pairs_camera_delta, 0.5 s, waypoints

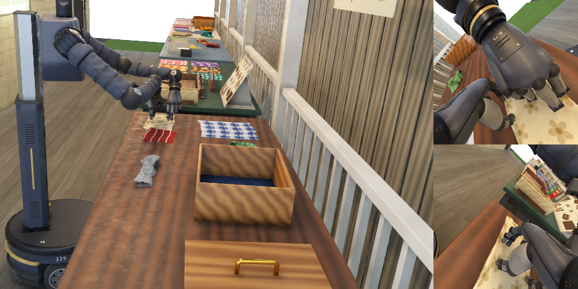R -336 -150 2318, -8 94 32, -4 -32 95, 35, tips 15 22 124, 24 72 125, 7 72 125, -10 41 66, -21 39 60. L -240 -145 2324, -7 94 34, -4 -34 94, 35, tips 15 -22 124, 24 -72 125, 6 -72 125, -10 -40 66, -22 -39 59. Base. Camera 686, 8 -94 -33

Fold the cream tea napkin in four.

R: position x=-2 y=+15 z=+5 rotation rx=+0.1 ry=+0.1 rz=-0.1 grip=-1 thumb thumb_x=+0 thumb_y=+0 thumb_z=+0 index index_x=+0 index_y=+0 index_z=+0 middle middle_x=+0 middle_y=+0 middle_z=+0 ring ring_x=+0 ring_y=+0 ring_z=+0 little little_x=+0 little_y=+0 little_z=+0 | L: position x=-1 y=+15 z=+5 rotation rx=+0.0 ry=-0.1 rz=-0.1 grip=+1 thumb thumb_x=+0 thumb_y=+0 thumb_z=+0 index index_x=+0 index_y=+0 index_z=+0 middle middle_x=+0 middle_y=+0 middle_z=+0 ring ring_x=+0 ring_y=+0 ring_z=-1 little little_x=+1 little_y=+0 little_z=+0 | base forward=+0 left=+0 turn_left=+0.0
